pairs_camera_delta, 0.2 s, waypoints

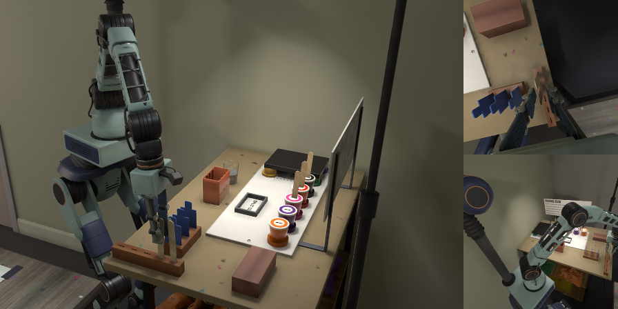R -177 193 1169, 7 92 37, -39 37 -84, 26. Base. Camera 775, 2 -91 -41

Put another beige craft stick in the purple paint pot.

position x=-1 y=+0 z=-1 grip=-26 | base forward=+0 left=+0 turn_left=+0.0
